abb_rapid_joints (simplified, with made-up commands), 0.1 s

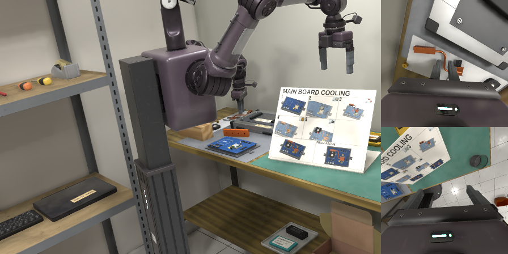R joints -18 146 24 91 -81 52 117, 471 -349 390, 0 0 -100, 0 -100 0, 110. L joints 95 46 -128 49 -65 24 -134, 561 502 45, -1 2 -100, -78 -63 -1, 17. Torso joints 725. Base. Camera -500 -1446 717, 34 89 -31, 90 -40 -15
T_ROB_R: MoveAbsJ [-18.5,145.9,24.0,91.4,-81.3,51.6,117.5], v10, fine, tool0;
T_ROB_R: g_MoveTo 110.0;
T_ROB_L: MoveAbsJ [94.5,45.8,-128.4,48.7,-64.6,23.5,-133.7], v10, fine, tool0;
T_ROB_L: g_MoveTo 17.1;
Set_torso [724.8];
Set_base [0.0,0.0,0.0];

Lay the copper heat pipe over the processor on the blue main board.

T_ROB_L: MoveAbsJ [92.9,45.8,-128.0,48.2,-62.9,23.4,-133.4], v80, fine, tool0;
